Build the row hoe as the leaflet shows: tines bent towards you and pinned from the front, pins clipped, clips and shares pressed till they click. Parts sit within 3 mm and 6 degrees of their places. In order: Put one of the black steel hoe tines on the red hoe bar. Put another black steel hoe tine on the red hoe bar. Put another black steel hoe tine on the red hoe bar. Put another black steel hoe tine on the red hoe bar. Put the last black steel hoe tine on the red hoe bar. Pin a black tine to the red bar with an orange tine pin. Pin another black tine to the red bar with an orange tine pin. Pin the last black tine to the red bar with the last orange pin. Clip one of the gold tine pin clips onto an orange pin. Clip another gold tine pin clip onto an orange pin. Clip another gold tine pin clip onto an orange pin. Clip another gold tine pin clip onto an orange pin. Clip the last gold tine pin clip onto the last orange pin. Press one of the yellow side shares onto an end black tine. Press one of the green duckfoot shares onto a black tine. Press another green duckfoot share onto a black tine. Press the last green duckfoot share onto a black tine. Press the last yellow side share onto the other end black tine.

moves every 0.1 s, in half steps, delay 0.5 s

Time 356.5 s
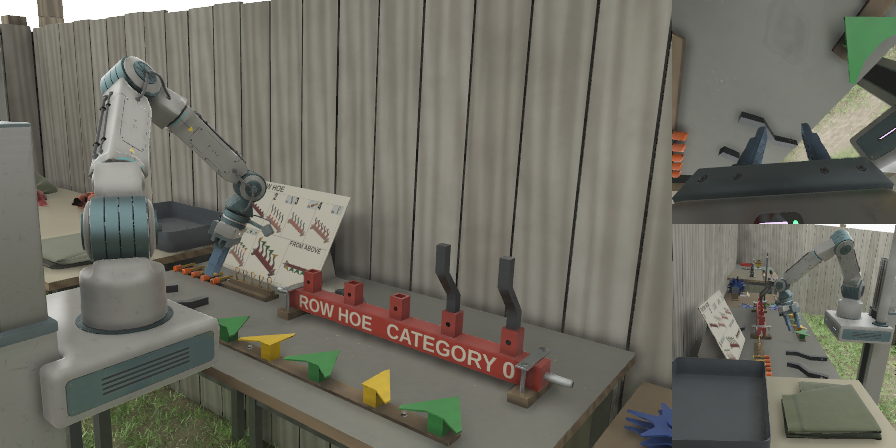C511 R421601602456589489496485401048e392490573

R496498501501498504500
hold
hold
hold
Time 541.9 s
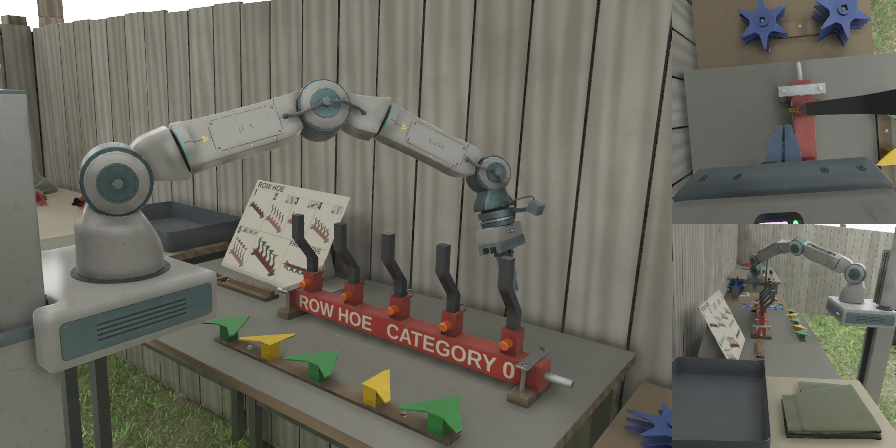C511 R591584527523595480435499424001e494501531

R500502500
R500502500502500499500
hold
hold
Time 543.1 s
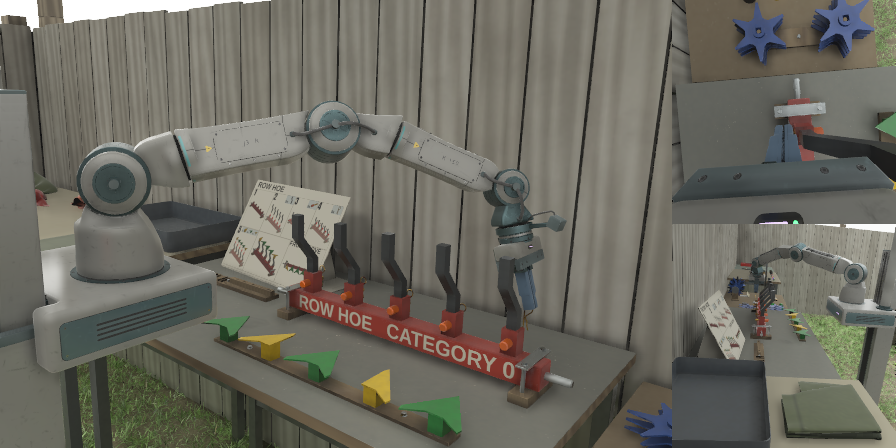C511 R596589520523595480435500424001e498509525

R501508497
R501512497
R501512497
R499512498
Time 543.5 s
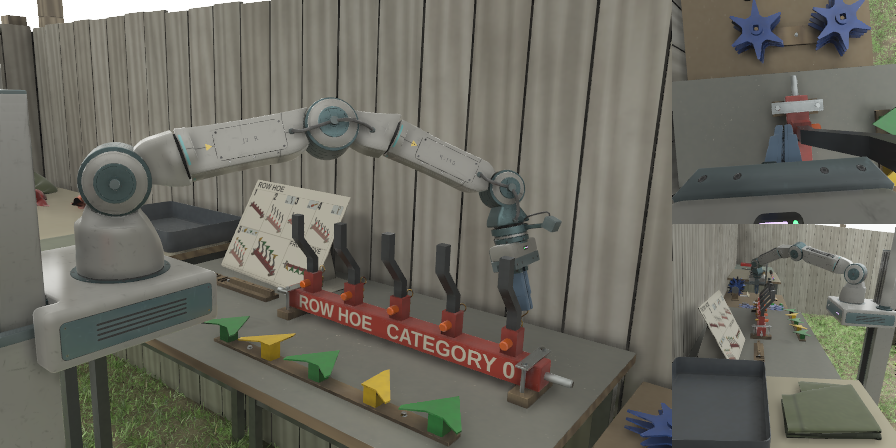C511 R594590520522595478435498424001e497508527

R500516500
R500522500
R502502499
hold
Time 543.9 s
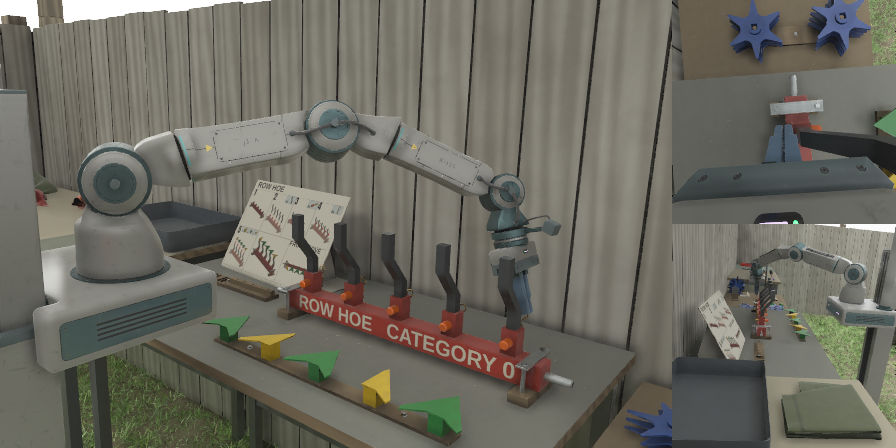C511 R594592520522595477435497424001e498509527

hold
R497502499
hold
hold
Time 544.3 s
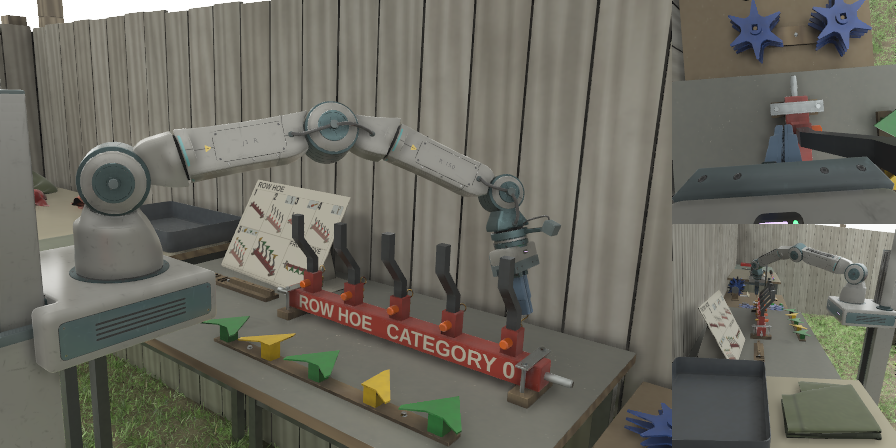C511 R594592520523595477435497424001e498510527

R497498499
R499496498
R500496500
hold
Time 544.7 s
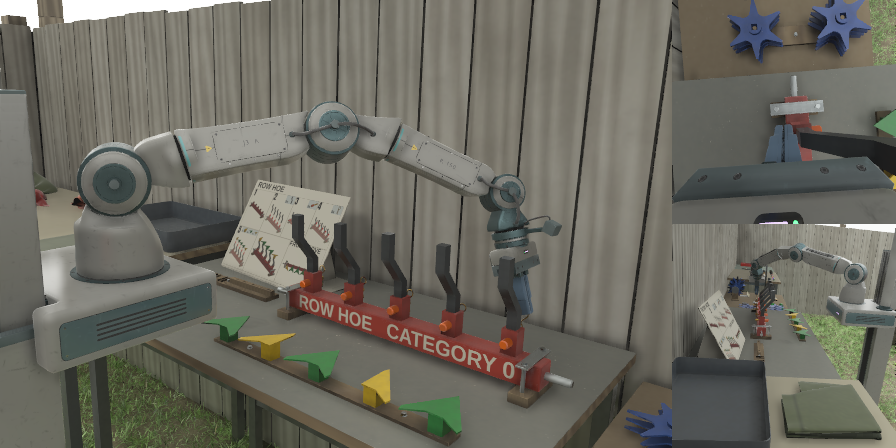C511 R594592520522595477435497424001e498510527

hold
R500502500
R500506500502502499500
R500508500
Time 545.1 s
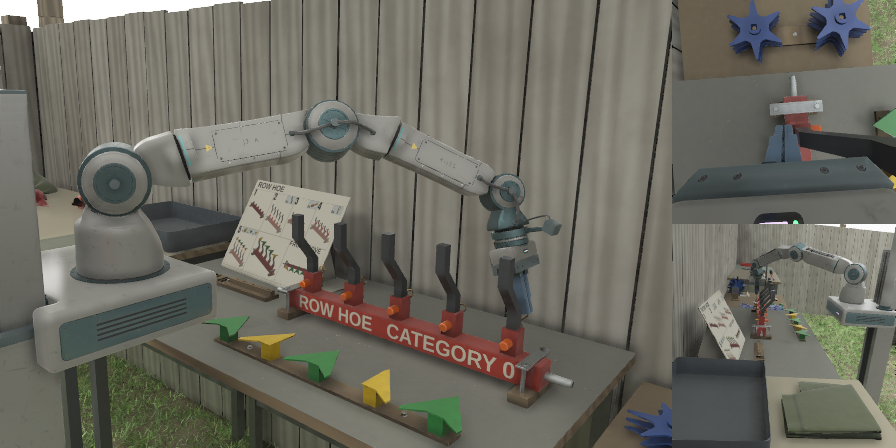C511 R594591519522595477435497424001e498509527

R500510500
R500514500
R500520500
R500524500
R500502500
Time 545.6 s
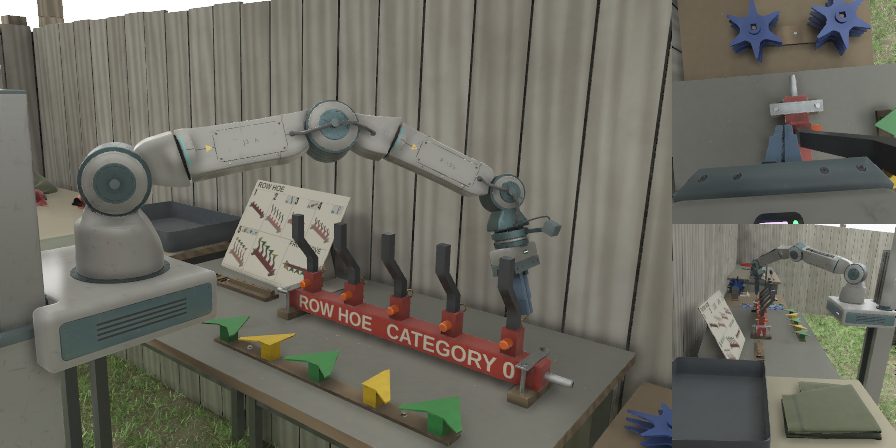C511 R594592520522595478434498425001e498509527

hold
hold
hold
hold
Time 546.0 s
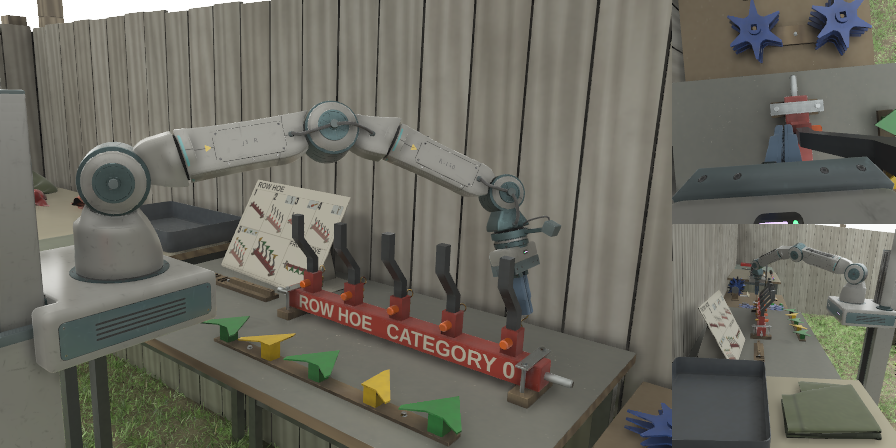C511 R594592520523595478434498425001e498510526

hold
R498496501
R498494501
hold
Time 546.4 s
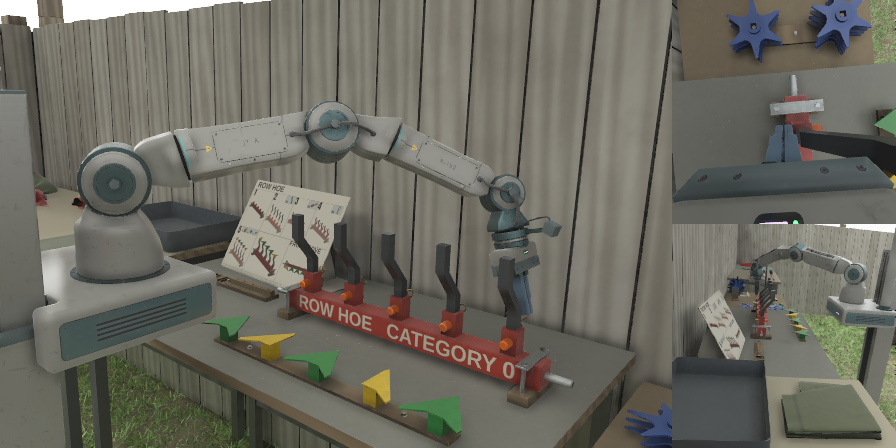C511 R594592520522595478434498425001e498510526

hold
hold
R506492500
R510486498
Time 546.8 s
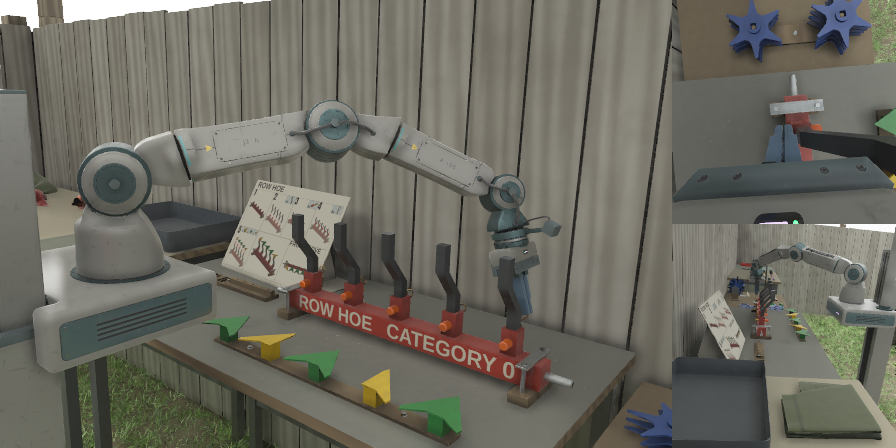C511 R594592520522595478434498425001e498509527

R510488498499500503500
R506492500
R504496500
hold
hold
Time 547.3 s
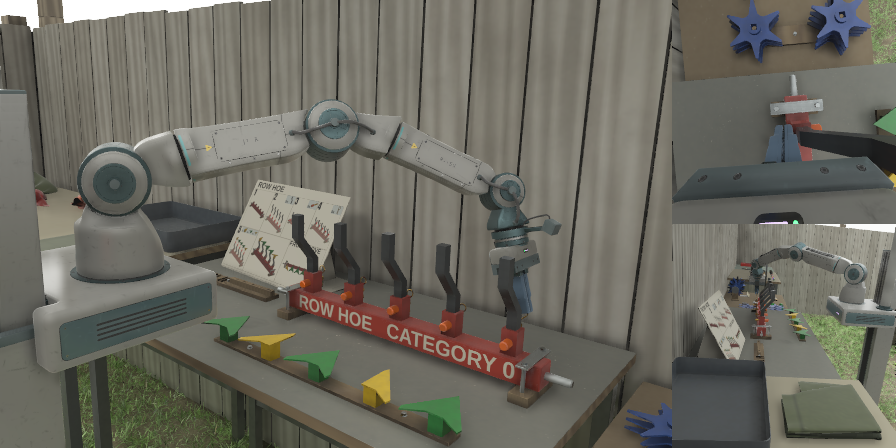C511 R594591520522595478434498425001e498509526

hold
hold
hold
R496500501
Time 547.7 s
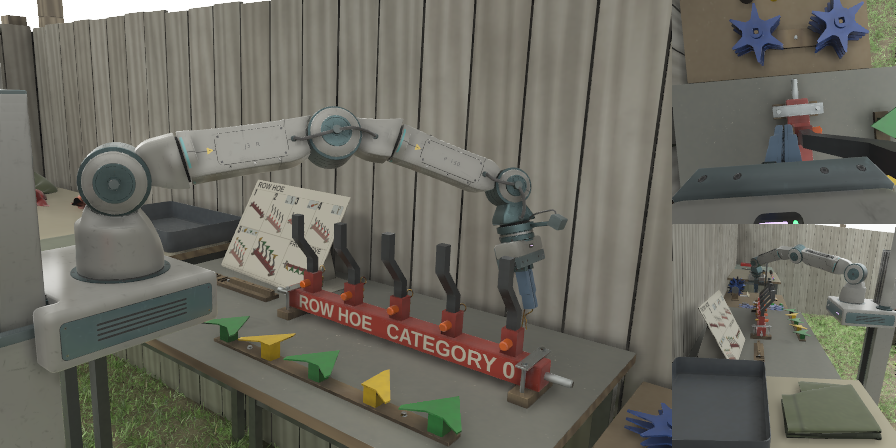C511 R596589520521595477434497425001e499512525

R492502501
R490504502499498498500
R490504502
R493506498
R498508494
R502508495
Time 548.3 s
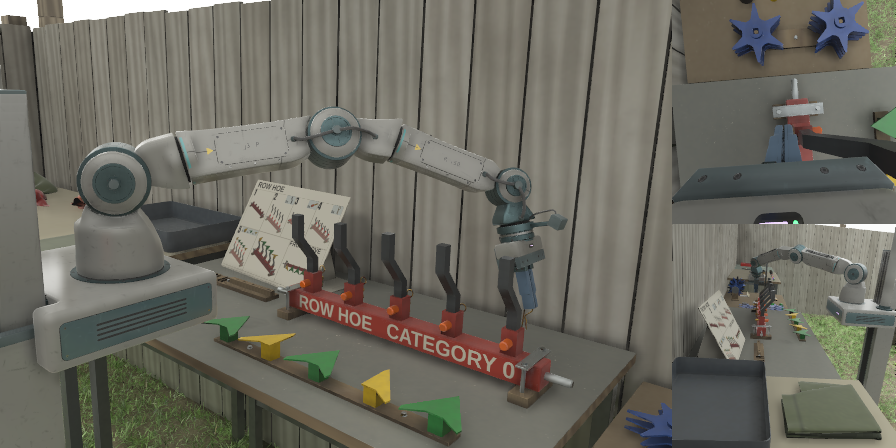C511 R596589520521595477434497425001e499512525

R501510497
R500510500
R500510500
R500510500
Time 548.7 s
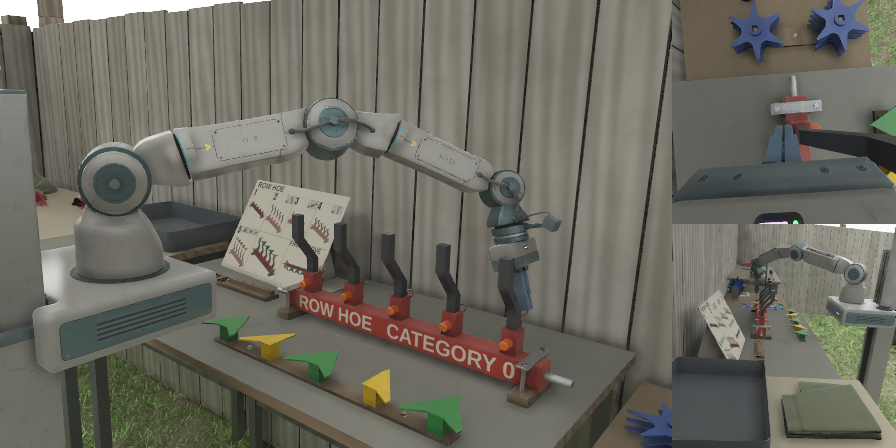C511 R594590520522595477435497424001e497508527

R500512500
R500512500
R500510500
R498510501
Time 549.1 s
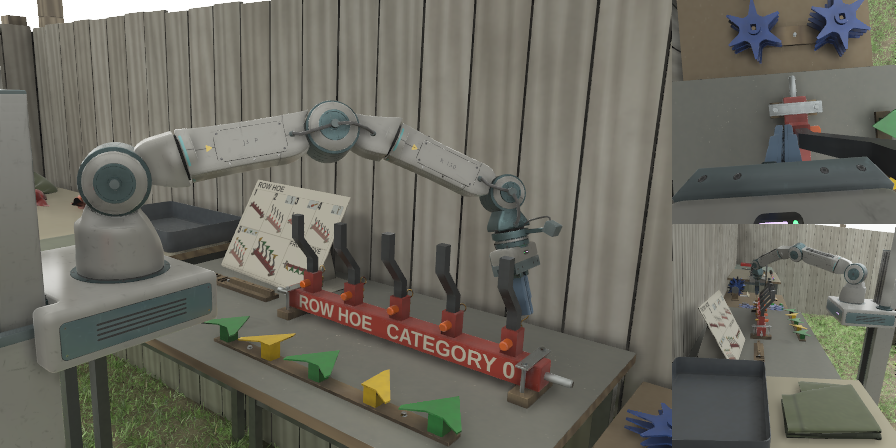C511 R594592519522595477435497424001e498510526

R498512501
R498512501
R498510501
R496512501
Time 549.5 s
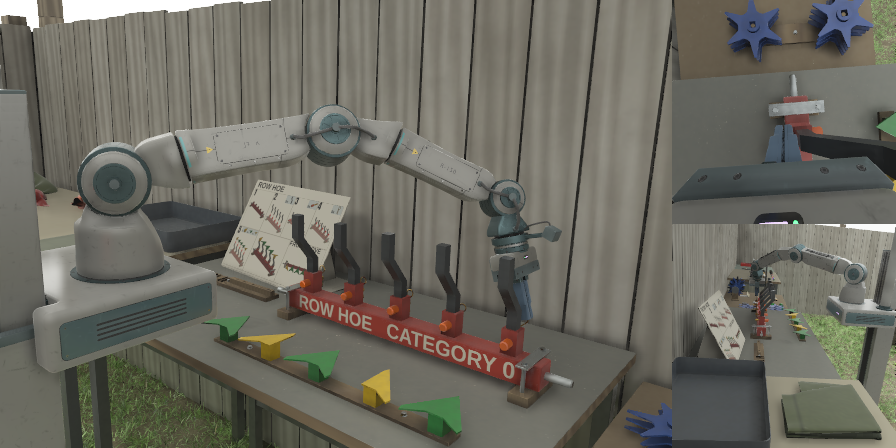C511 R594594519522595477435497424001e498511526

R497516503
R495520504
R502502499500500500500
R500500500501500502500
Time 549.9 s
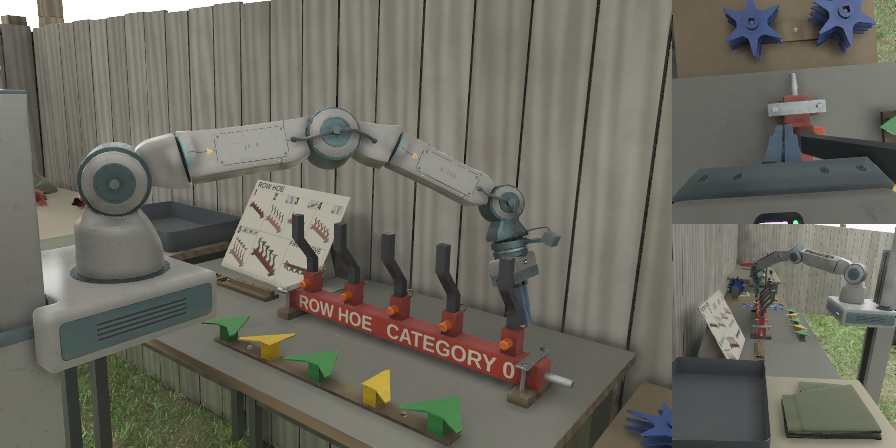C511 R594597519522595477435497424001e498512526

hold
hold
hold
hold
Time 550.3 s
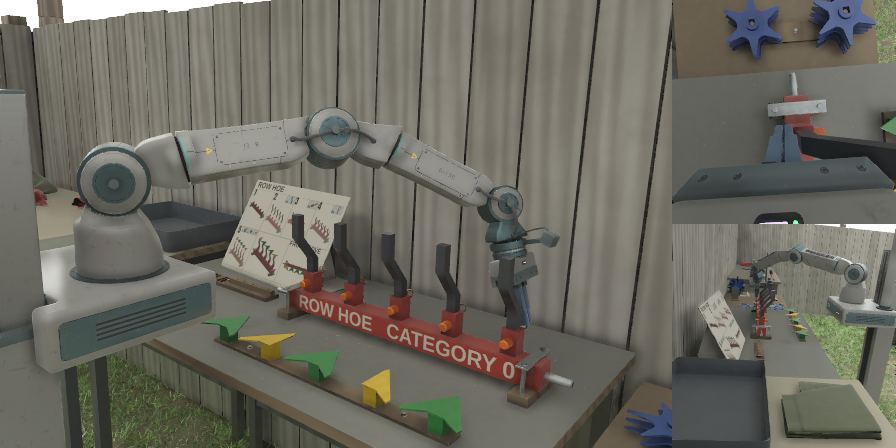C511 R594597519523594477435498424001e498512527

hold
R498498501
R498494501
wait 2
R501496502501502502500
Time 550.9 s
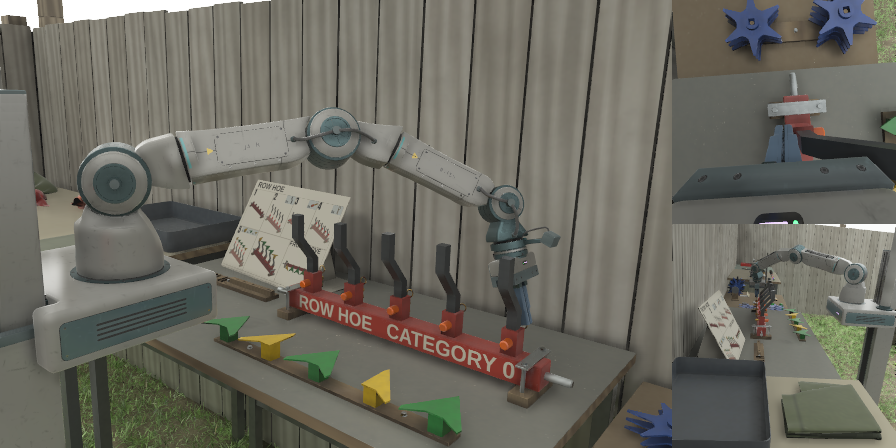C511 R594597519522595477435497424001e498512527

hold
R501496502500500500500
hold
hold
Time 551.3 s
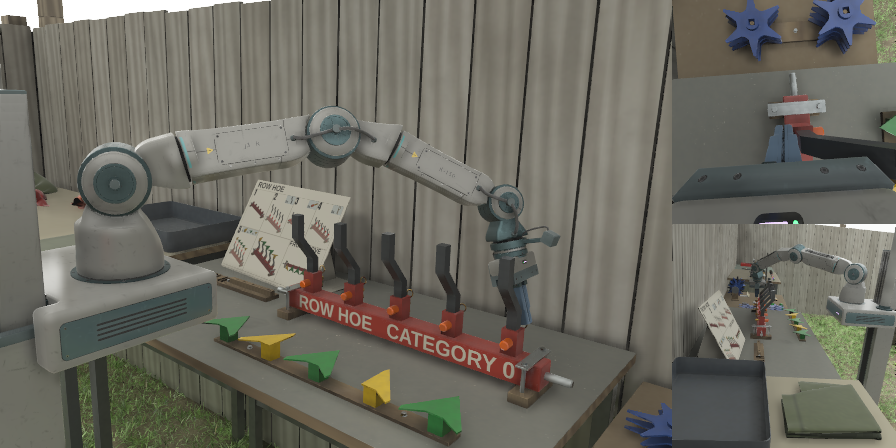C511 R594597519523595477435497424001e498512527

R500500500
hold
hold
hold
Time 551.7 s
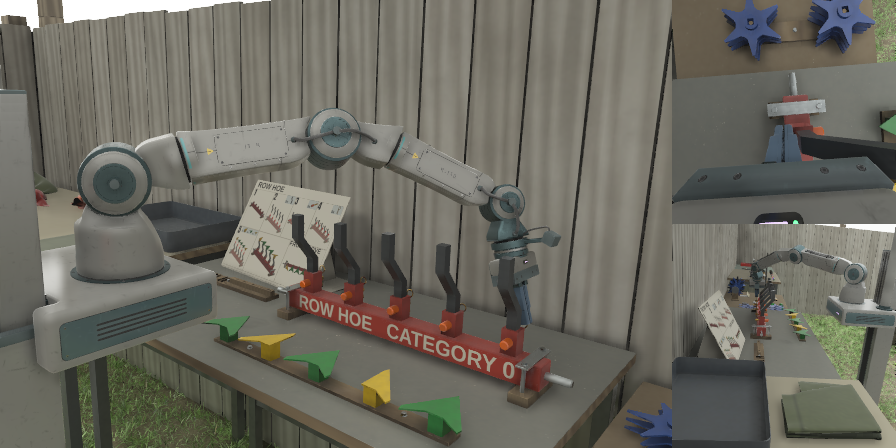C511 R594597519522595477434497425001e498513526

R500498500500500500510
R500498500500500500507
hold
hold
hold
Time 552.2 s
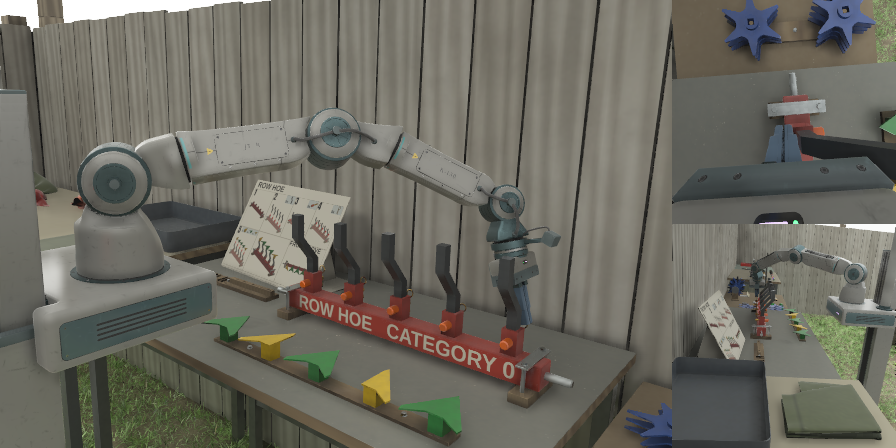C511 R594597519522595477434497425001e498513526

hold
hold
R499488503
R500470504
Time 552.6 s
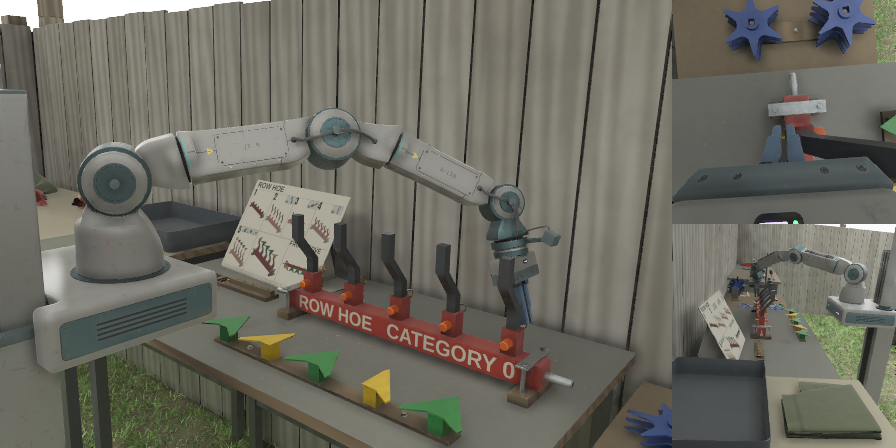C511 R594596519522595477434497425007e498513527

R498452507
R493442509
R474430512
R455418510
R440414510
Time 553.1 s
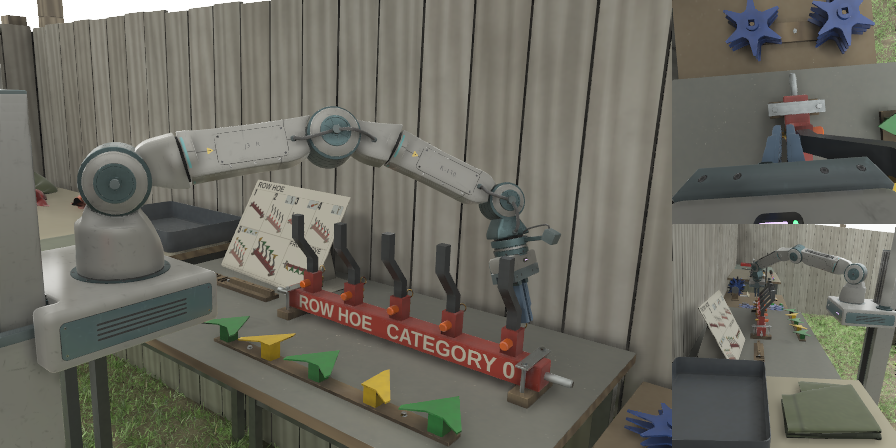C511 R594595519522595477434497425007e498512527

R433416508501500502504
R428422507
R422428508501500502507
R414436508503500501500
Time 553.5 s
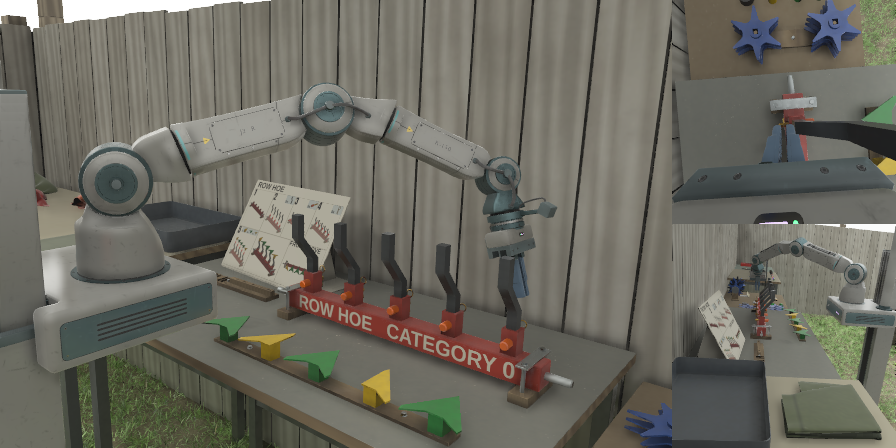C511 R590581521522595477434497425007e495501528

R407446507503500501513
R401466504
R397486504501500502515
R397512504
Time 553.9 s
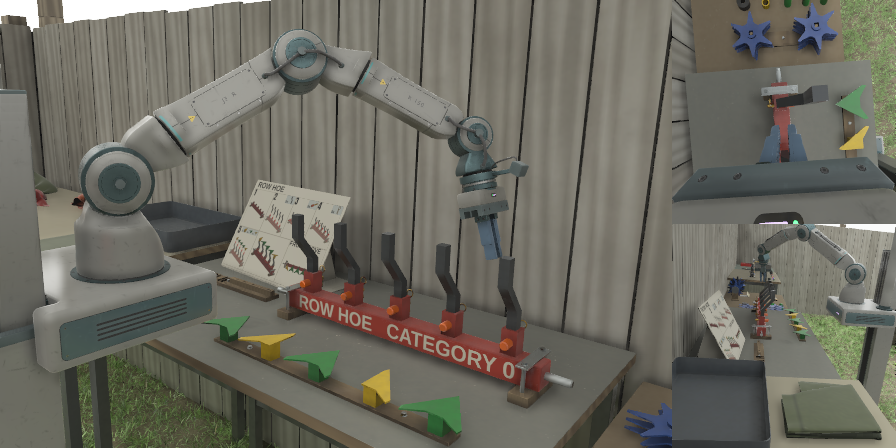C511 R575564523522595478435497424018e483478532

R400534501501502502516
R410552499
R416564499501500502514
R421570499
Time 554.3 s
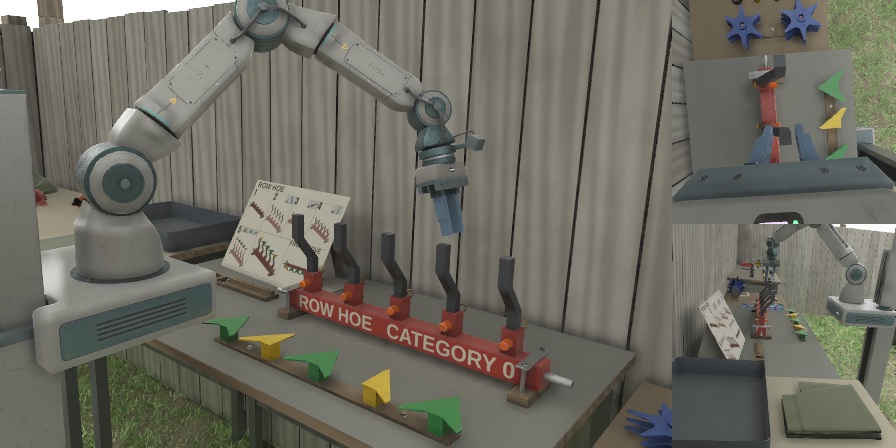C511 R554554524522595479435498424044e466460532

R421572499501500502513
R420572504
R420570508501500502510
R418566513
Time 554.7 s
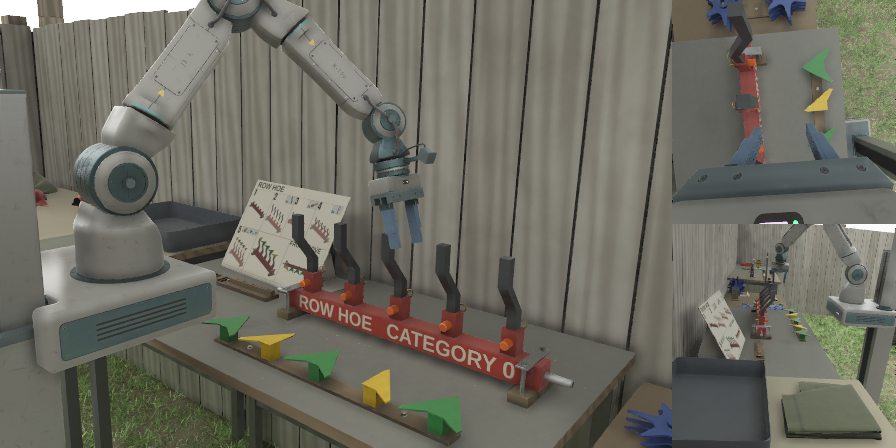C511 R534563524521596480434499425075e454451533

R417564518503500501506
R415560523
R415556529503500501503
R413550536
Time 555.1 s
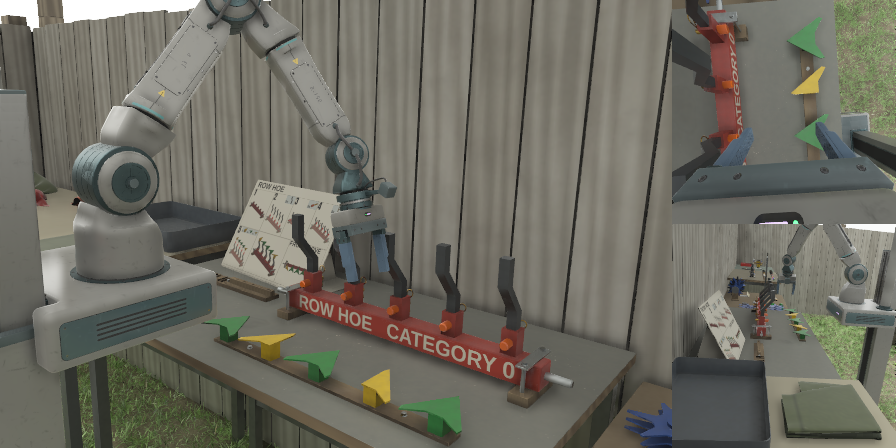C511 R516578525521596480434499425099e452452537

R413546543
R420544544
R432542540503500501500
R455540527
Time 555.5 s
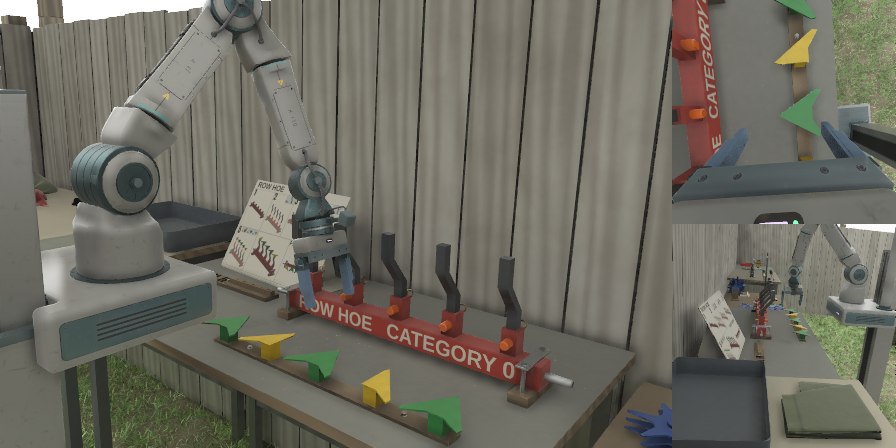C511 R498592529520596481434499425108e451456545

R478536515
R494526507
R499514503
hold
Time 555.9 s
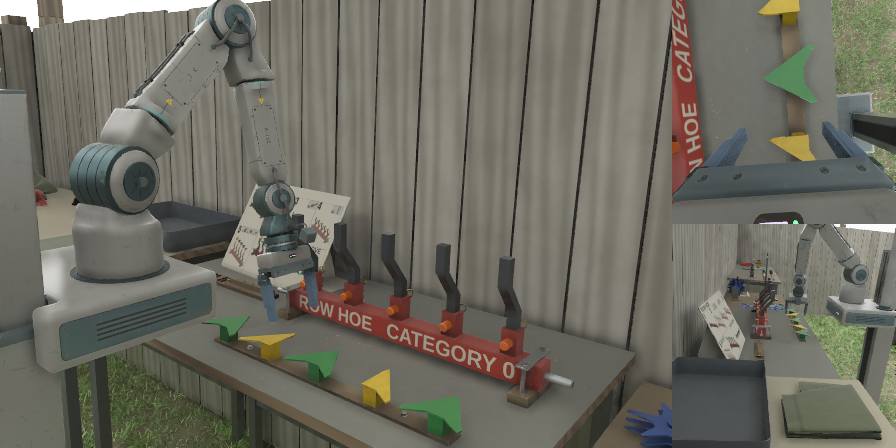C511 R480603538520596482434500425108e446461557

R500502500
hold
hold
hold
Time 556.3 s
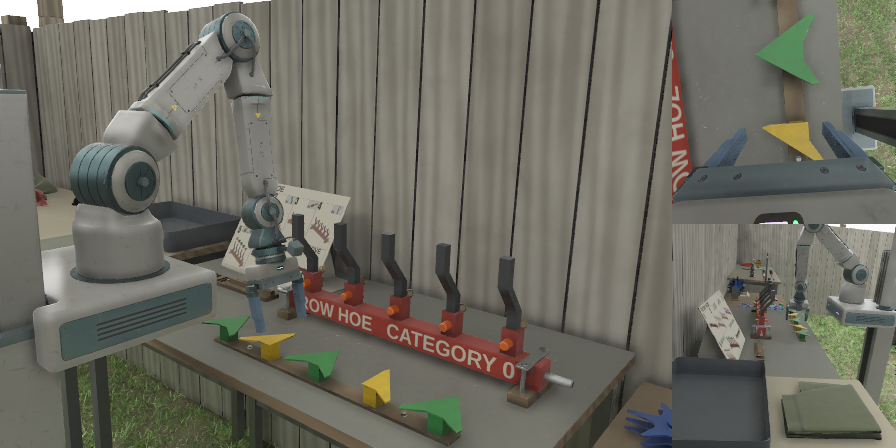C511 R476609541519597483434500425108e446467563

R497522499
R496542500500502500500
R496548500
R497540499
R500524500
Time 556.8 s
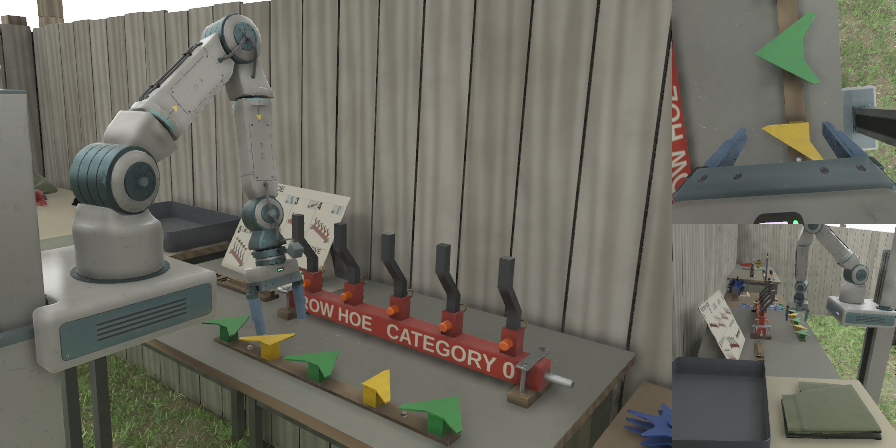C511 R476610541519597483434500425108e447468564

R500508500
hold
hold
R500500500500500500460
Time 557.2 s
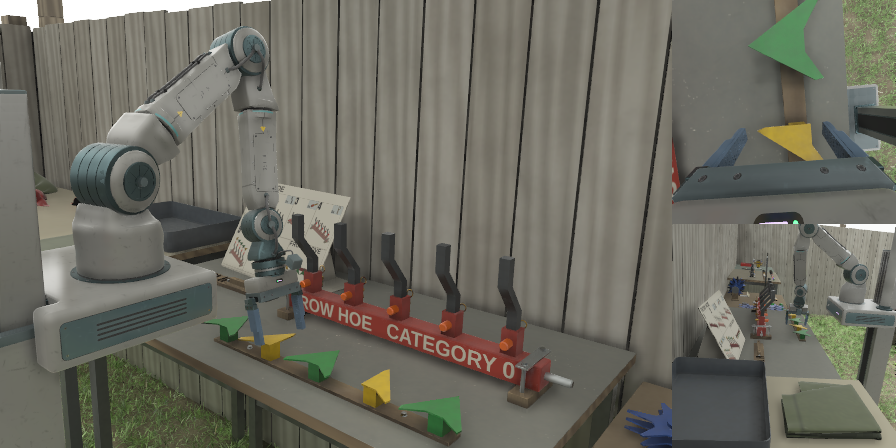C511 R475617541519597483434500425108e451475567

R500500500500500500460
R500500500500500500460
R500500500500500500460
R500496500500500500490
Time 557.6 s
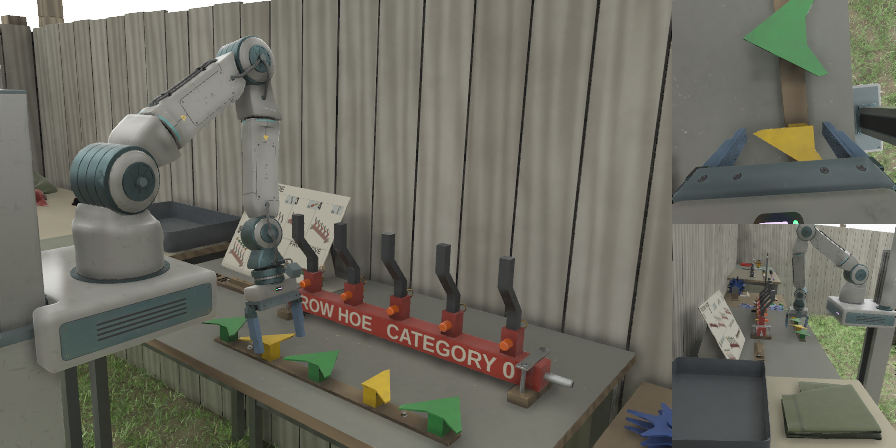C511 R475620541519597483434500425108e453478568

R500480500500500500490
R502460499500500500490
R509444501
R520436503
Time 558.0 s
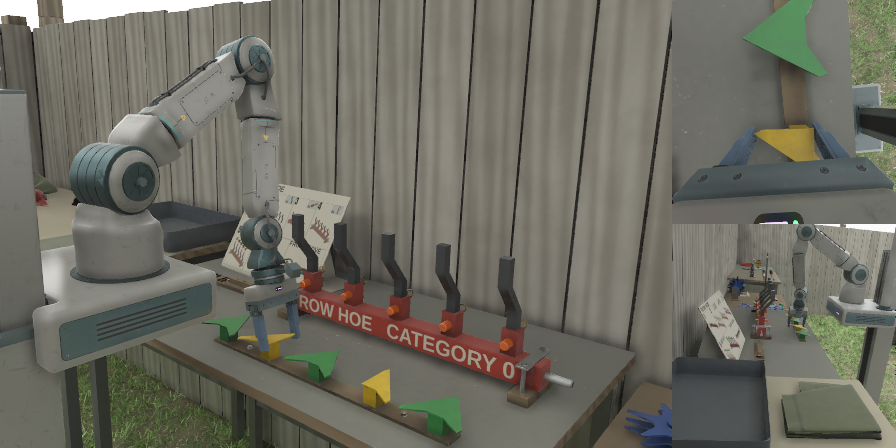C511 R475620541519597483434500425079e453478568

R546442504
R572454505
R589460499
R593460487
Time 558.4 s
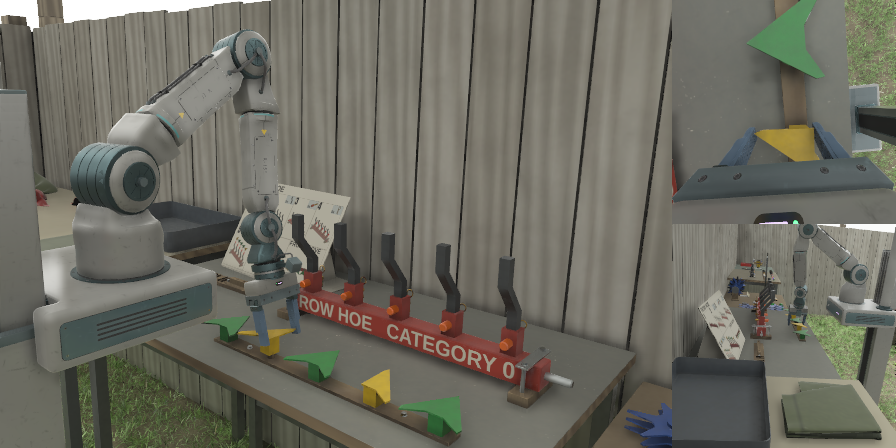C511 R475616541519597483434500425079e451474566

R592456472502500499500
R586454462e533476439
R584450456e528478438
R579450454e523480442
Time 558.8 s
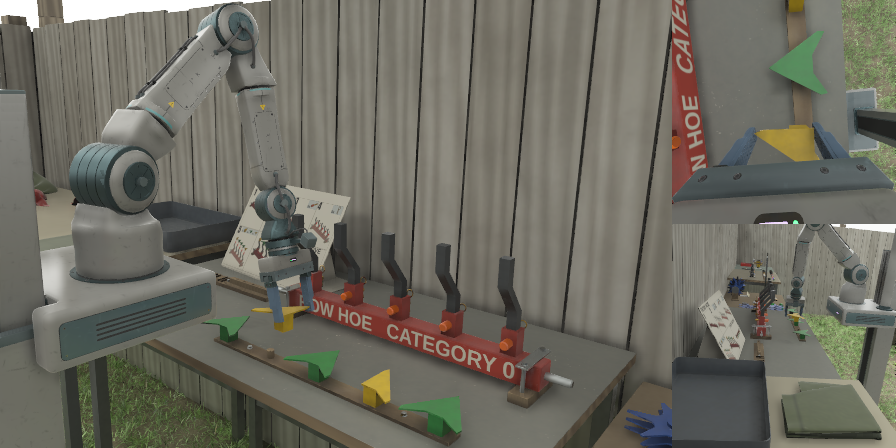C511 R484604542519597483434500425079e447464559

R578450452
R577450448
R577448448501500497500
R575448449
